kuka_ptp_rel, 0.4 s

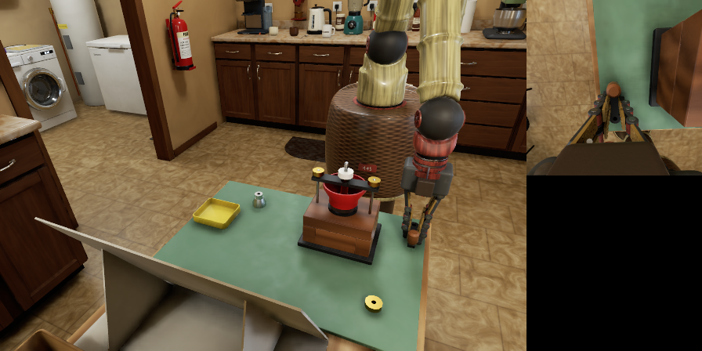R joints -15 24 35 88 0 33 18, 579 148 869, 0 0 -100, -5 -100 0, 15. Torso joints 255. Camera 1267 78 1399, -79 -35 -51, -38 93 -5

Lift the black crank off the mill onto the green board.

PTP_REL {A1 -0.02, A2 0.24, A3 -0.06, A4 -0.24, A5 0.00, A6 0.11, A7 0.02}
GRIP(31.3)
